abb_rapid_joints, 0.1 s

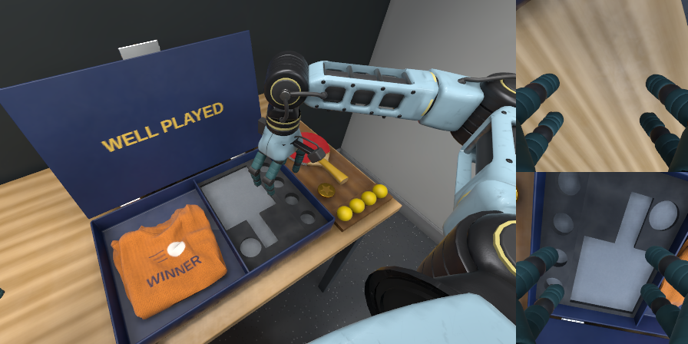R joints 86 71 -84 122 -90 92 125, 405 -267 984, 0 1 -100, -28 96 0, 69, tips 19 -43 131, 19 43 131, -19 43 131, -19 -43 131. L joints 84 73 -80 122 91 -94 20, 400 280 990, 0 0 -100, -88 47 0, 69, tips 19 43 131, 19 -42 131, -19 -43 131, -19 43 131. Torso joints 707. Base. Head -32 49. Camera 120 -41 1404, 56 -35 -75, -52 -85 0
T_ROB_R: MoveAbsJ [86.0,70.7,-83.7,121.6,-89.9,92.4,124.7], vmax, fine, tool0;
T_ROB_R: g_MoveTo 69.4;
T_ROB_R: Set_thumb [18.5,-42.8,131.2];
T_ROB_R: Set_index [18.6,42.7,130.9];
T_ROB_R: Set_middle [-18.6,43.0,130.9];
T_ROB_R: Set_ring [-18.6,-42.7,131.2];
T_ROB_L: MoveAbsJ [84.0,73.0,-80.5,121.8,90.7,-94.0,20.4], vmax, fine, tool0;
T_ROB_L: g_MoveTo 69.2;
T_ROB_L: Set_thumb [18.7,43.0,131.2];
T_ROB_L: Set_index [18.6,-42.3,131.5];
T_ROB_L: Set_middle [-18.6,-42.9,130.8];
T_ROB_L: Set_ring [-18.6,42.5,130.8];
Set_torso [706.8];
Set_base [0.0,0.0,0.0];
Set_head [-31.6,48.7];

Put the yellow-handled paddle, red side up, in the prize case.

T_ROB_R: MoveAbsJ [85.9,72.2,-83.5,122.4,-89.8,92.7,127.6], vmax, fine, tool0;
T_ROB_R: g_MoveTo 69.3;
T_ROB_R: Set_thumb [18.5,-43.2,131.1];
T_ROB_R: Set_index [18.6,42.9,131.1];
T_ROB_R: Set_middle [-18.6,43.3,131.1];
T_ROB_R: Set_ring [-18.6,-43.0,131.2];
T_ROB_L: MoveAbsJ [84.0,74.4,-80.3,122.5,90.9,-94.1,18.6], vmax, fine, tool0;
T_ROB_L: g_MoveTo 69.4;
T_ROB_L: Set_thumb [18.7,43.2,131.2];
T_ROB_L: Set_index [18.6,-42.7,131.5];
T_ROB_L: Set_middle [-18.6,-43.2,130.8];
T_ROB_L: Set_ring [-18.6,42.9,130.8];
Set_head [-31.4,48.7];
